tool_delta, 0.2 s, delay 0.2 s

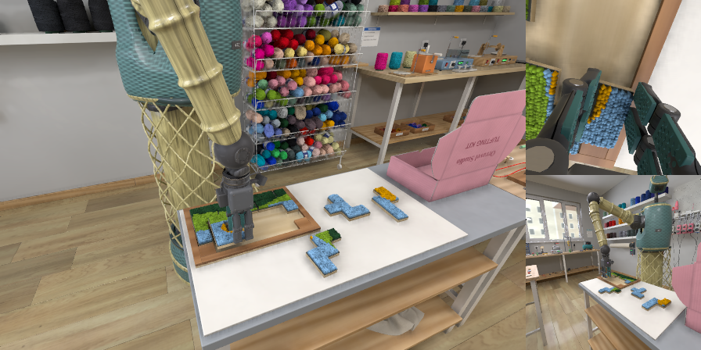R -62 474 523, 1 100 0, 37 0 -93, 38. Camera 537, 0 51 86, 100 1 0

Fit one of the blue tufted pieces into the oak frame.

R500499510500500500489
